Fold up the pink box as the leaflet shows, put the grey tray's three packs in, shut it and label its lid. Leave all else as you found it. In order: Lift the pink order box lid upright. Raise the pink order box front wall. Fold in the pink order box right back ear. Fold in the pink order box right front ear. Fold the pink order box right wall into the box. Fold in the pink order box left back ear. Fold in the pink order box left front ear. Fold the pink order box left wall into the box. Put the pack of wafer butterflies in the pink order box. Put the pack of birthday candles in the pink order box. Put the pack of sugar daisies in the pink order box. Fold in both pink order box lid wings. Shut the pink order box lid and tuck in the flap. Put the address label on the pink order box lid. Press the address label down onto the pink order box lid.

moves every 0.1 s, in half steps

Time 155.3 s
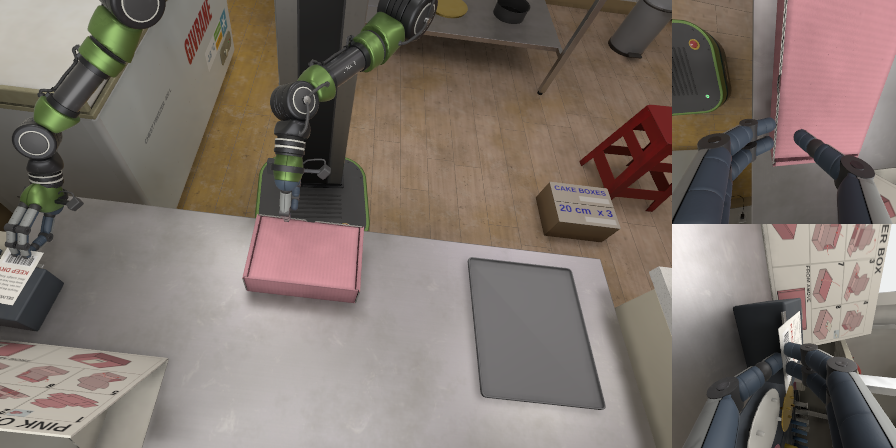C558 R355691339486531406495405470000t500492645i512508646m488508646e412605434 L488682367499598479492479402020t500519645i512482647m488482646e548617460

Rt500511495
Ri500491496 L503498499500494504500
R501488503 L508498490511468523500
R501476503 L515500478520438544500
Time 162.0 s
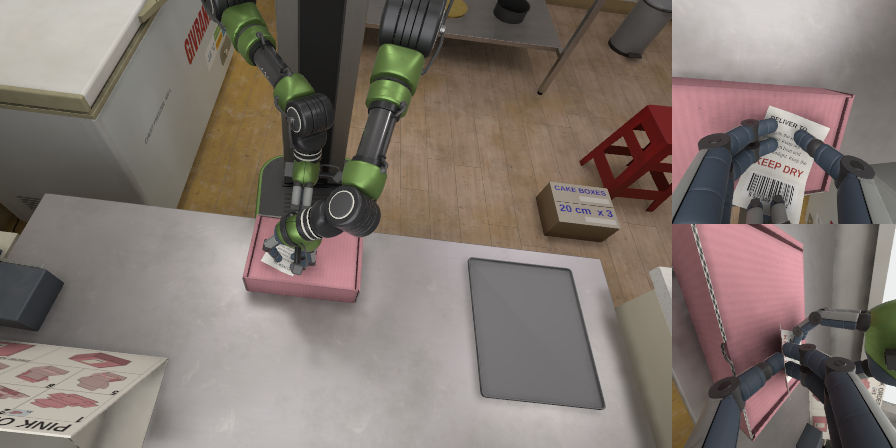C558 R496683359494559419495419441000t500493645i512506646m488506646e450618463 L490688340479598500403479508017t500519645i512485645m488487644e540595411

Li500495502
L501508509i500494503m500490504
L501496509m500489504
L501480509i500494503
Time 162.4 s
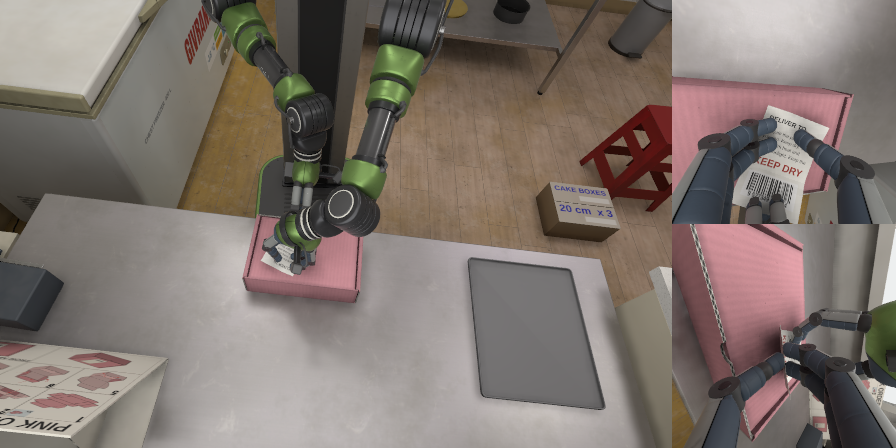C558 R496683358494559419495419441000t500494645i512506646m488506646e450618463 L490687340479598500403479508018t500519645i512483646m488485646e540596412

L502468507i500494503m500488504
L509460505i500495502
L536464501i500501499m500497501
L566476499i500503498m500505498
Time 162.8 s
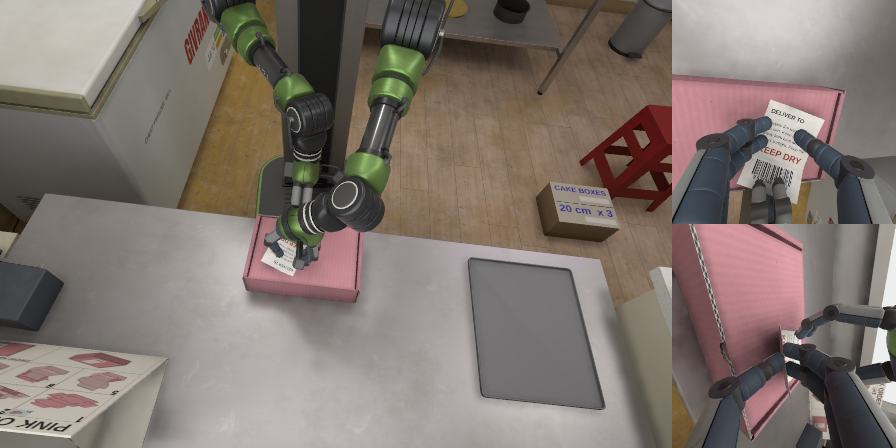C558 R495683358494559419495419441000t500494644i512506646m488506646e450618463 L492682340479598500403479508025t500519645i512479648m488475649e542600416

L591486496m500507498
L603492494
L610494492i500501500
L605498493
